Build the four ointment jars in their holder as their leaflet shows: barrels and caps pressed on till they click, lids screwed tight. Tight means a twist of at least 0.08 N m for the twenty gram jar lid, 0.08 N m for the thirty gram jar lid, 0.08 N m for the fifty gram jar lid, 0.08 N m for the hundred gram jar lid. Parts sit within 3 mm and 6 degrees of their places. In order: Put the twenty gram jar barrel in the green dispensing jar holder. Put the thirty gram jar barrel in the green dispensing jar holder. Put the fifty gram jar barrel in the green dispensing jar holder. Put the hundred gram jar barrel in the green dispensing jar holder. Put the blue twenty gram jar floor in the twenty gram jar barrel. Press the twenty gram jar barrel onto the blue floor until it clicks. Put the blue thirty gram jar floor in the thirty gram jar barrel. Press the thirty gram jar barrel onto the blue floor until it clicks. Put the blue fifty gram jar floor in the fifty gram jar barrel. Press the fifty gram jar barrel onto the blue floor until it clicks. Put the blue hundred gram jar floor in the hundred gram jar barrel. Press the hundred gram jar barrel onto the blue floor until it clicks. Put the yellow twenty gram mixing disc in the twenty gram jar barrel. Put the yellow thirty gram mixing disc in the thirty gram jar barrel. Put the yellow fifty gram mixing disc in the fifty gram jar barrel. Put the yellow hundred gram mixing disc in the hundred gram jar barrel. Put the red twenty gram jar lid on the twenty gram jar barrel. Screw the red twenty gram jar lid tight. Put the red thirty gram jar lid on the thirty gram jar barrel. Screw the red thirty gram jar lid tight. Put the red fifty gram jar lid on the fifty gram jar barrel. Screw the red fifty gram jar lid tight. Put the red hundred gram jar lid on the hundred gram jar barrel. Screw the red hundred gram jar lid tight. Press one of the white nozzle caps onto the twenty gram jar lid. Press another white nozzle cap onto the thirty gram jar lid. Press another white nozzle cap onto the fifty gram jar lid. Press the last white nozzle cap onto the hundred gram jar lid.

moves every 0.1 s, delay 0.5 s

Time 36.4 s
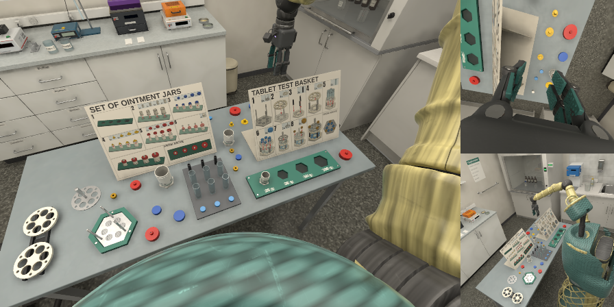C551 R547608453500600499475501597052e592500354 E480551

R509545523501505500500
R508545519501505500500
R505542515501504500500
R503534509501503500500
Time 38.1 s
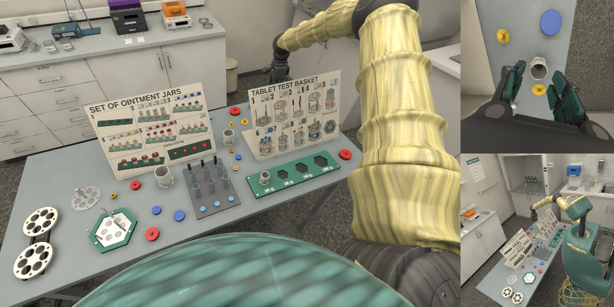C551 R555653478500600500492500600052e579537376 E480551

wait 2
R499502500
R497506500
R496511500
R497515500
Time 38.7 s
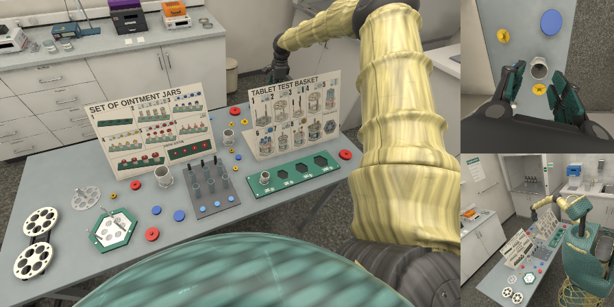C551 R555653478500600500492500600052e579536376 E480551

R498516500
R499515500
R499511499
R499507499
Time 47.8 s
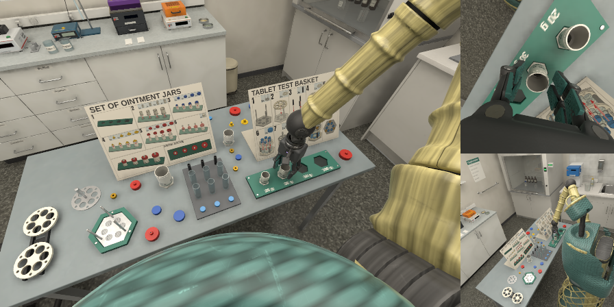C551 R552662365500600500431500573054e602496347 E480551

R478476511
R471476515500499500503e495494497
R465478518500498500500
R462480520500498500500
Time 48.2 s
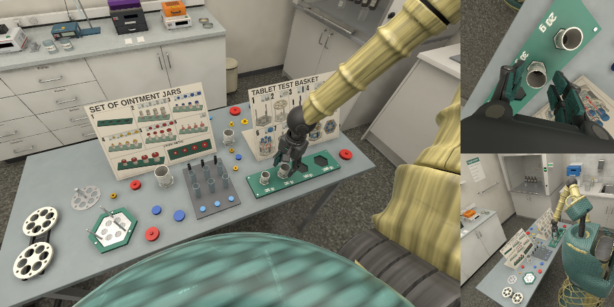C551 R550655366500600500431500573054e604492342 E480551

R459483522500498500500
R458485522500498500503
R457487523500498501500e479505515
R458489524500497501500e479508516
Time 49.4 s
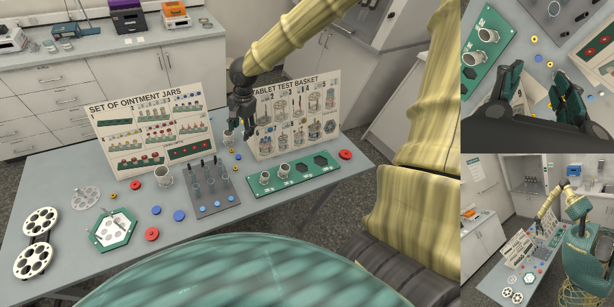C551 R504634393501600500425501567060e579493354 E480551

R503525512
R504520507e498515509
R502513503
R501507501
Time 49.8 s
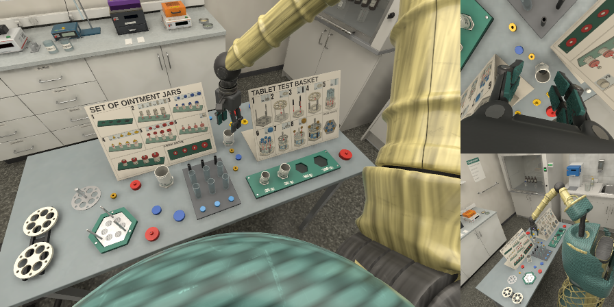C551 R496641407501600500424500565060e571501362 E480551

R500503500
R500501499
hold
hold
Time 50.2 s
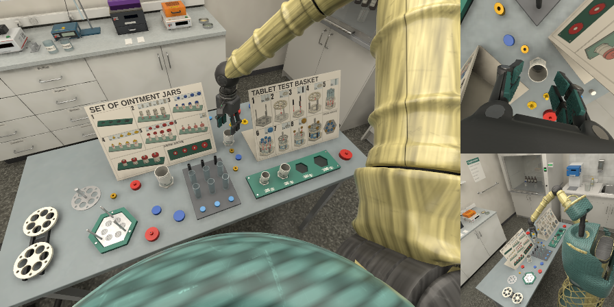C551 R497650411500600500423500564060e569508366 E480551

R499503500
R499507501
R499512501
R499515501
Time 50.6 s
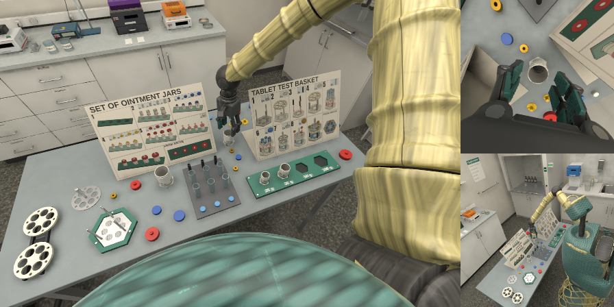C551 R497651411500600501423500564060e569508367 E480551

R499515501
R499514500
R499511499
R500507499
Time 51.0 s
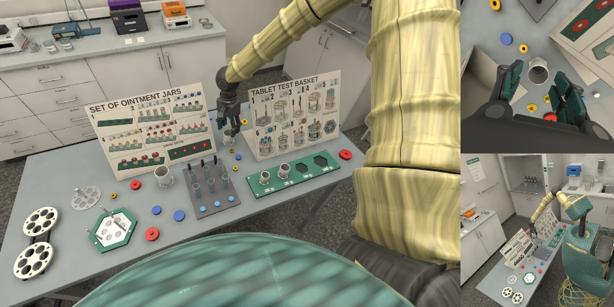C551 R497654411500600501423500564060e568510368 E480551

hold
R500501500
R500500500500500500460
R500500500500500500460
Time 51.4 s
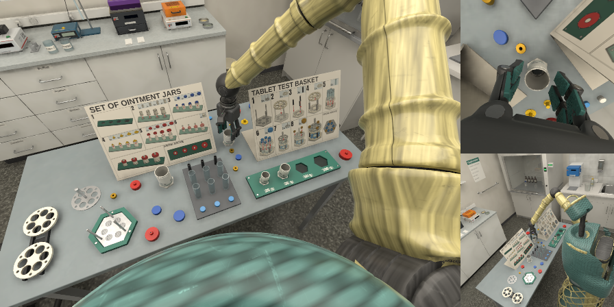C551 R496660411500600500423500564060e565513370 E480551

R500500500500500500460
R500500499500500500460
R500500499500500500490
R500500500500500500490
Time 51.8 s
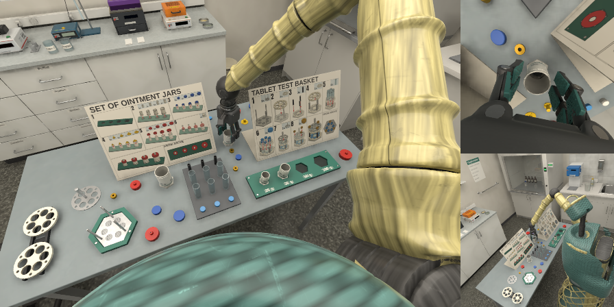C551 R496662412500600501423500564060e565514370 E480551

R500500500500500500490
hold
hold
hold
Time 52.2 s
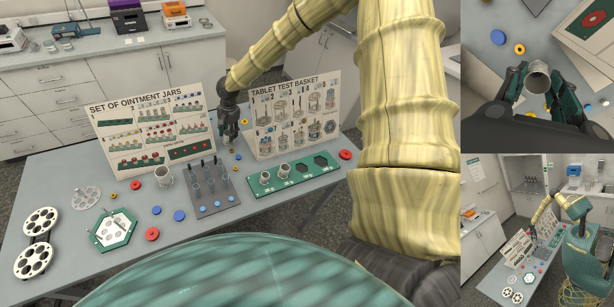C551 R496662412500600500423500564042e565514370 E480551

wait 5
R499497500
R499493500
R499484500500502499500
R498475500500503500500e508487492
R497464499500504500500e512482488
R498458496500506500500e511477485
R499455491500508500500e511472481
R503456485499509500500
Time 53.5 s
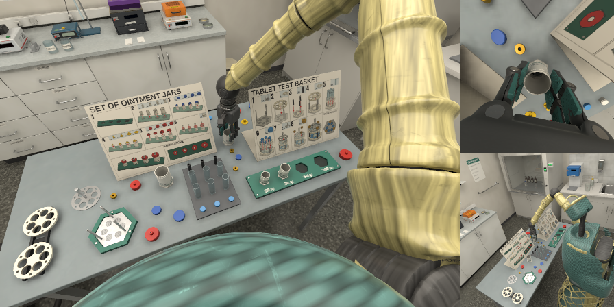C551 R496658411500600500424500565042e565511369 E480551

R512463477499510499500
R522472471499511499500
R530482468500511500500
R536489468500511500500e529480474
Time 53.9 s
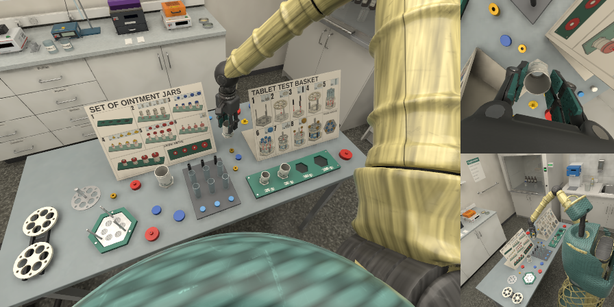C551 R496641410500600501430499571042e570501362 E480551

R542496469499511500500
R545501472499511500500
R547505476499512499500
R548508479499512499500
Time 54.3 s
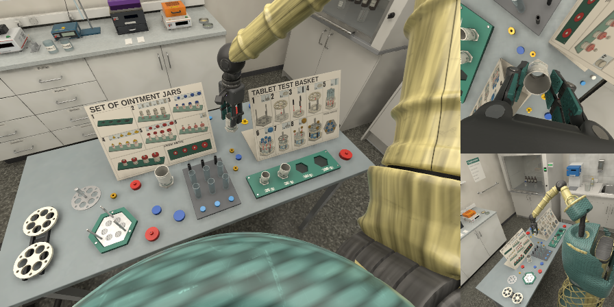C551 R503629400500600501440499580042e579488350 E480551

R548510481499511499500e527497481
R549513484500511499500e526499483
R549516487500511499500
R548519488500510499500
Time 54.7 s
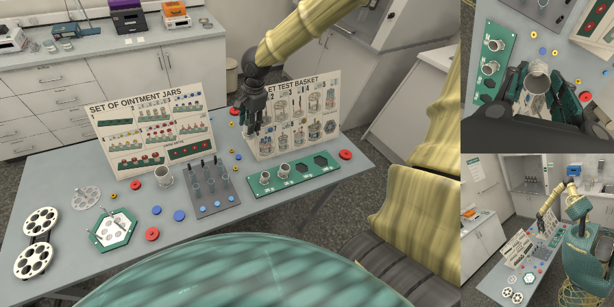C551 R521628387499600501455499589042e592482339 E480551

R545522490500510499500
R541525491500509499500
R534527493500508499500e506509506
R527527495500507499500e502511510
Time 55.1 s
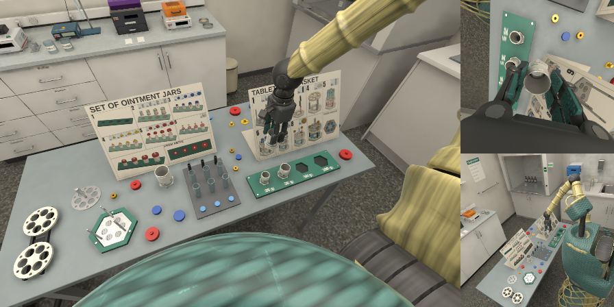C551 R545634379500600500473500596042e604482331 E480551

R518524496500505499500e496509512
R510519497e493507512
R504511498500501500500e493503509
R501506499e495502506
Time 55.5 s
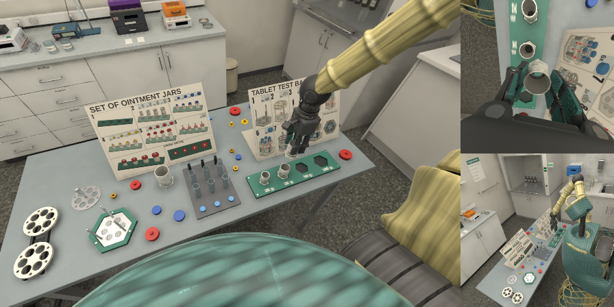C551 R562643375500600500485500599042e610485331 E480551

Re498501503
hold
hold
hold
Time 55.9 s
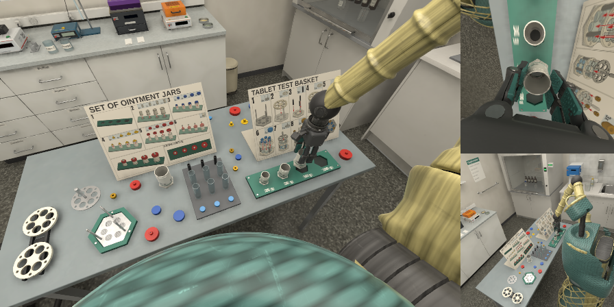C551 R569653373500600500492500600042e608488335 E480551

hold
hold
R500499499
hold
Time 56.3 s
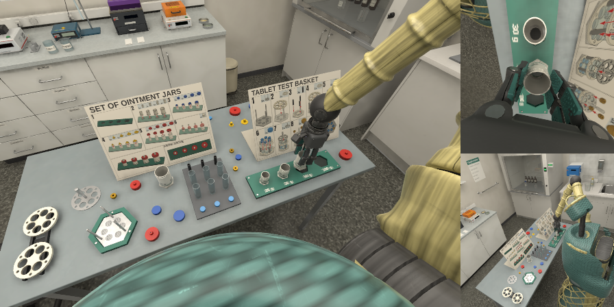C551 R569654373500600500492500600042e608488336 E480551

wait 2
R502502500
R505504500
R507506499
R507508499
R505510500
R502510500e495506509
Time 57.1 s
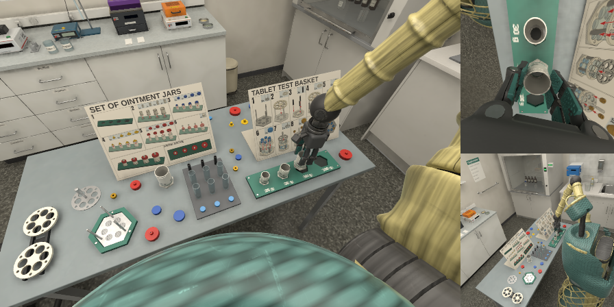C551 R569654373500600500492500600042e608488336 E480551

R500510500e494506510
R500511499e492506511
R500512499e493507510
R500512499e495507509
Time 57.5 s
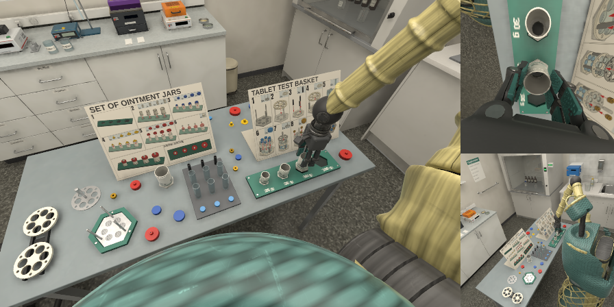C551 R572658373500600500492500600042e608491338 E480551

R500509499e497506507
Re497506507
hold
hold
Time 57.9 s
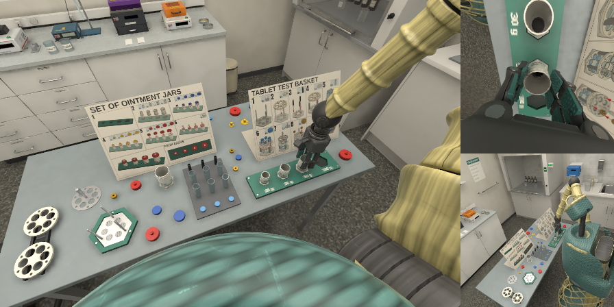C550 R573661374500600501492499600043e606492341 E480551

R500503499
R500498499
hold
R499497499
R500497499
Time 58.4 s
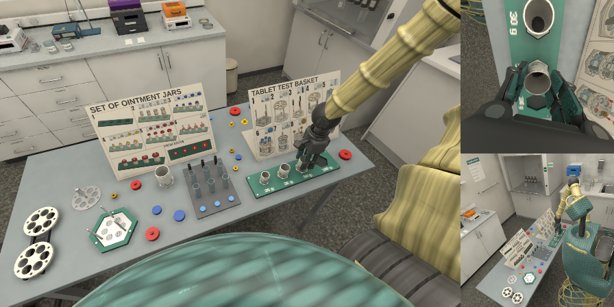C550 R573661374500600501492499600042e606492341 E480551

hold
R500498499500500499518
hold
R500499499
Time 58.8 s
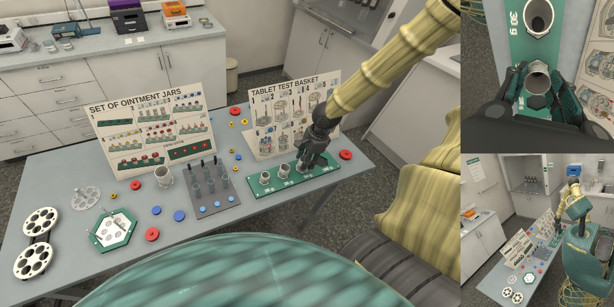C551 R573661373500600500492500600042e606492340 E480551

hold
R499501500
hold
hold
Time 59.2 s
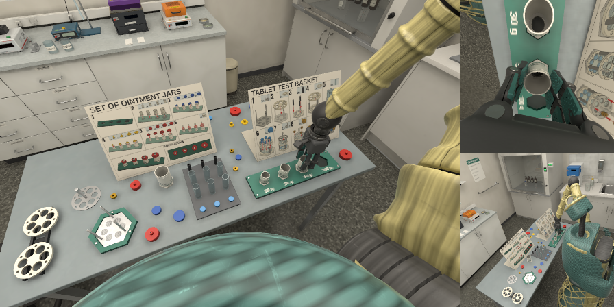C551 R573660373500600500492500600061e606492341 E480551

hold
hold
R500497500e508501495
R499493500e510499492
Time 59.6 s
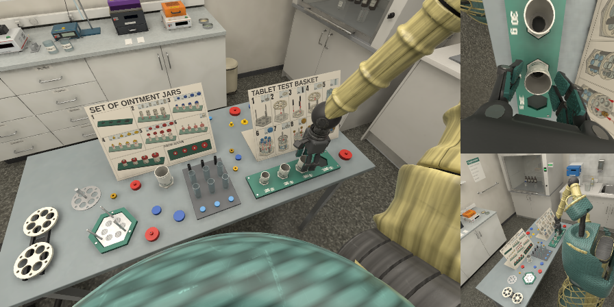C551 R573661373501600500492500600061e605492341 E480551

R498488499e508495489
R497484499e506491487
R492480499500501500500e504489486
R485478498500502500500e499487488
R476479497500502500500e490486493
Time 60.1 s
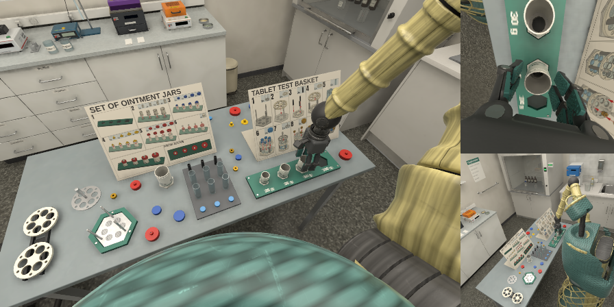C551 R573660373501600500492500600061e607491339 E480551

R468481496499502500500e481486498
R460482496499503500500e473485502
R453484495500504500503e467486506
R449488494500504500500e462488509
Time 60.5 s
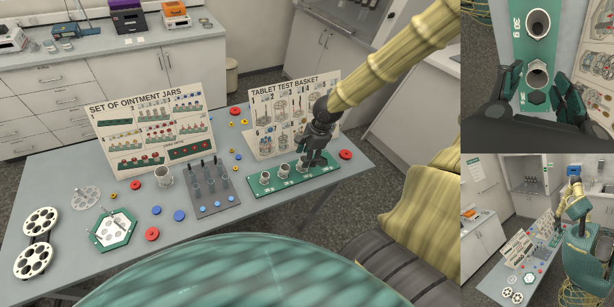C551 R570652373500600500493500600061e608486333 E480551

R447491494500504501500e458490511
R446493494500504501500e456492511
R446494494500505500500e456494510
R445495494500505501500e456496508
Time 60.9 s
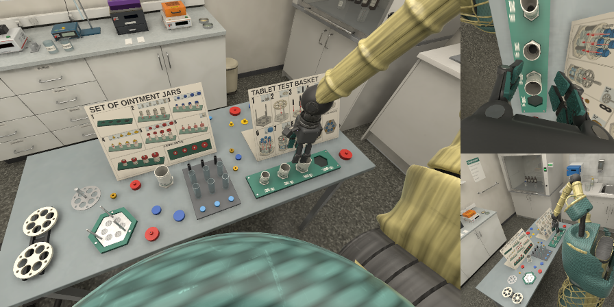C551 R552643371501600500498500600063e596479334 E480551

R445495494500504501504e457497507
R446496494500504501500
R446497494500505501500
R445497494500505501500
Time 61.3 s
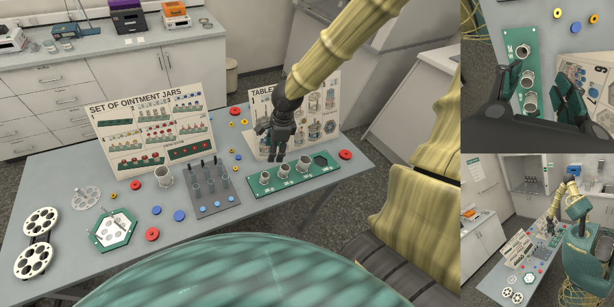C551 R529640368501600500505500600064e575475339 E480551

R445496494500505501500
R445497495500505501500
R446498495500505501500e466506502
R446498495500504501500e467507502
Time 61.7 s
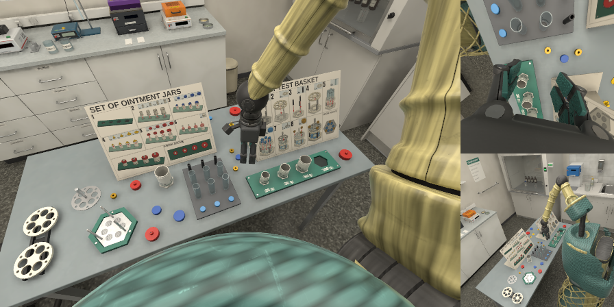C551 R505638366501600500512500599068e554473341 E480551

R445499495500504501500
R445500494500505501500
R446503494500504501500
R448506495500504501500
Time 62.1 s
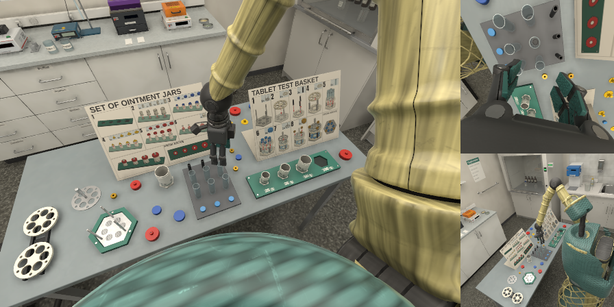C551 R484637364501600500518500598068e536474341 E480551

R451510495500504501500
R458515496500503501500e466518502
R466518496500502501500e471518504
R477518498500502501500e476515503
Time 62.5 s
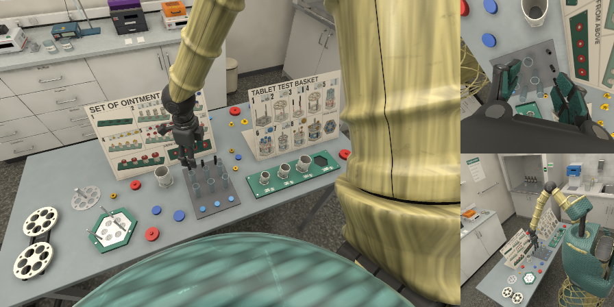C551 R460637361501600500525500597068e518478341 E480551

R487516499e483512502
R494511500e491508502
R499506500e496504501
Re498501500
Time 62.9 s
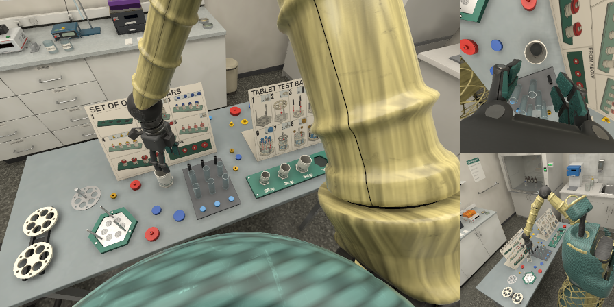C551 R438643359501600499530500595068e502485341 E480551

hold
R500500500
hold
hold
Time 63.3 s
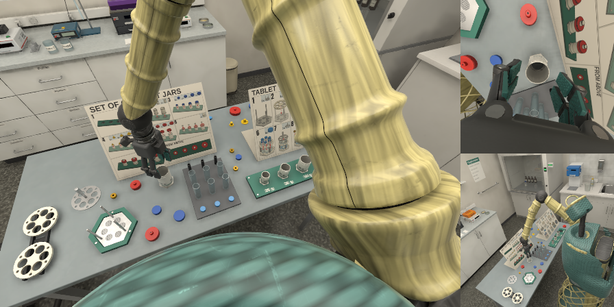C551 R434648358500600499531501595068e497489342 E480551

hold
hold
R501500500
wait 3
R500503500
R500507500
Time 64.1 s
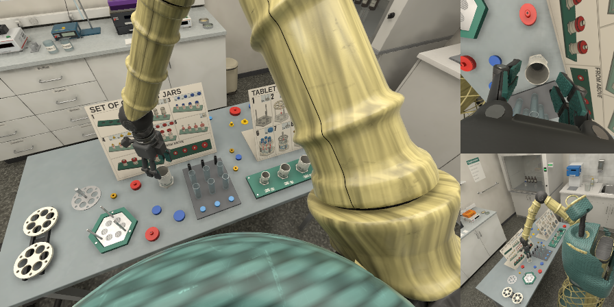C551 R434648358500600500531500595068e497489342 E480551

R500512500
R500515500
R500516499
R500514499
R500510500
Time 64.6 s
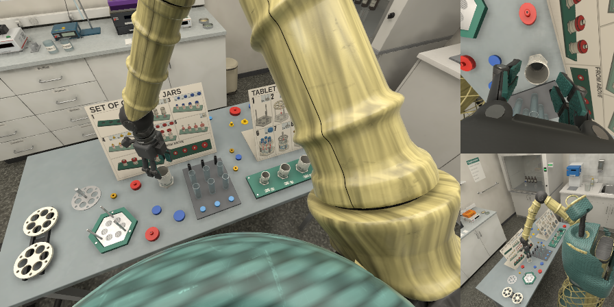C551 R434650359500600499531500595068e496490343 E480551

R500507500
hold
hold
R500500500501500500460
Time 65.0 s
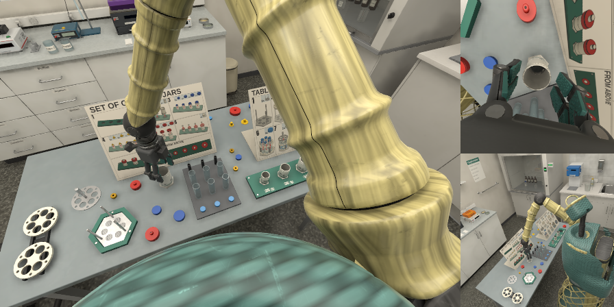C551 R434657358500600499531501595068e492494344 E480551

R500500500500500500460
R499500499500500500460
R500500500500500500490
R500500500500500500490
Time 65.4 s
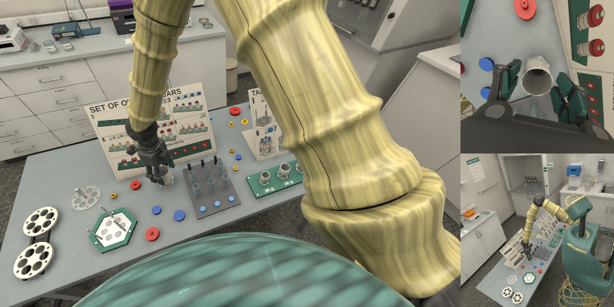C551 R434659358500600499531500595068e491495344 E480551

R500500500500500500490
hold
hold
hold
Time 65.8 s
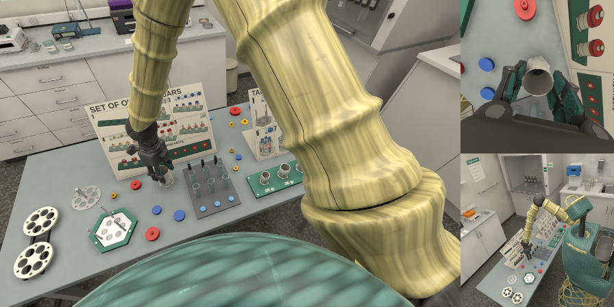C551 R434659358500600500531500595050e490495344 E480551

hold
R500497499
R500494500e506497501
R503487502e512493501
R507481504500501500500e517487500
R514474508500502500500
R522470511500502500500
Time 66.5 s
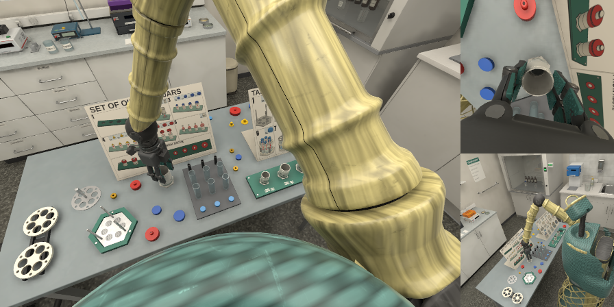C551 R434658358500600500531500595050e490495343 E480551

R530470514499502500500
R536471516499503499500
R541475517500503499500
R545480516500503500500
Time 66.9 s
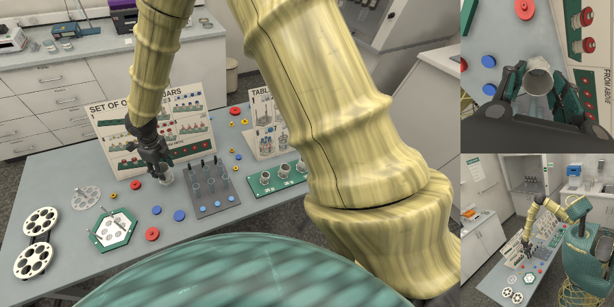C551 R438650360500600500532500595050e498490343 E480551

R548485514500503500500e545487500
R551489512500503499500e543489499
R552493510500504499500e540490497
R552495508500504499500e539491496
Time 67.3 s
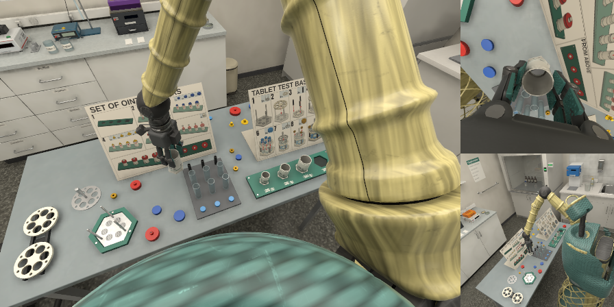C551 R450639366500600500536500593050e516480343 E480551

R553497506500504499500
R553498506500504499500
R553500507500504499500
R553501507500503499500
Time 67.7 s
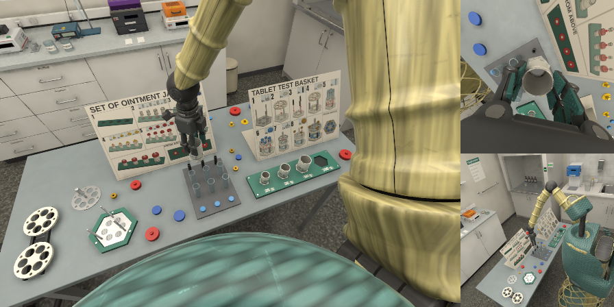C551 R475632373500600500541500591050e536475342 E480551

R553501506500503499500e538499494
R553502506500504499500e539500494
R553502507500504499500
R553502507500504499500
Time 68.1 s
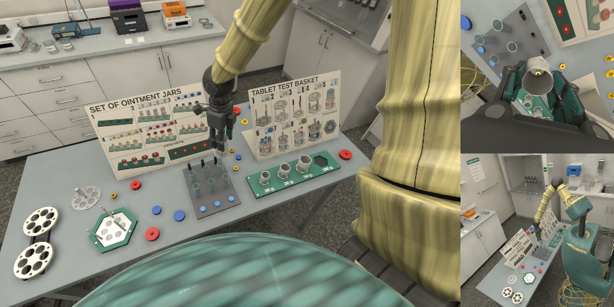C551 R496632375500600500546500589050e553472340 E480551

R553503506501504499500
R552502506501503499500
R553502506500503499500e540505489
R553503506500504499500e541507488
